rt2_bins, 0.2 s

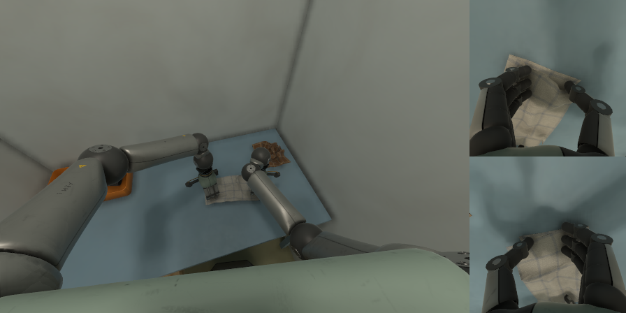R 514 -154 819, -4 -2 -100, -99 12 3, 46, tips 0 -33 145, 23 31 147, 0 31 147, -23 30 147. L 522 82 819, -5 3 -100, 93 37 -3, 54, tips 0 37 145, 23 -35 146, 0 -35 146, -23 -35 146. Base. Head -6 53. Camera 129 -7 1589, 60 -6 -80, -10 -100 0

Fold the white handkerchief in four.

0 126 128 128 128 127 131 145 128 127 128 128 129 128 128 129 128 128 129 128 126 128 128 128 129 123 130 128 131 128 128 126 128 128 127 128 128 126 128 128 128 128 128 128
